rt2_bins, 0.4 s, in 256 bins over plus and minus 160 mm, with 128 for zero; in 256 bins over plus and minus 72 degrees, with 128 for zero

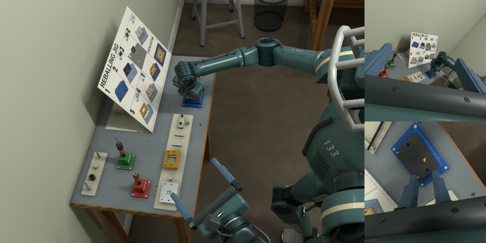R 543 -359 65, 0 -31 -95, -89 44 -15, 25. L 425 190 446, 66 -75 -7, -70 -65 30, 110. Base. Camera 325 569 1240, 16 -55 -82, -98 -16 -9

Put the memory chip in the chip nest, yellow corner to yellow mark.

0 128 170 129 149 120 66 205 128 128 128 128 128 128 0 128 128 128
